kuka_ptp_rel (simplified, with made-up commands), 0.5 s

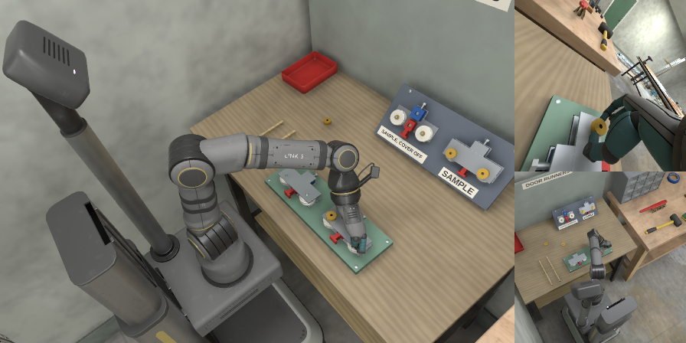R joints 83 -2 57 114 -36 74 106, 314 -233 41, 0 2 -100, -50 -86 -1, 14, tips 16 21 90, 14 58 92, 6 38 52. Torso joints 387. Base. Camera -17 -550 891, 25 58 -77, 80 -57 -17

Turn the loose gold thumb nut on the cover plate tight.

PTP_REL {A1 -30.77, A2 -10.12, A3 -45.33, A4 12.91, A5 30.39, A6 -31.13, A7 -85.99}
GRIP(16.1)
SET_index({index_x 0.2, index_y 0.9, index_z 0.1})
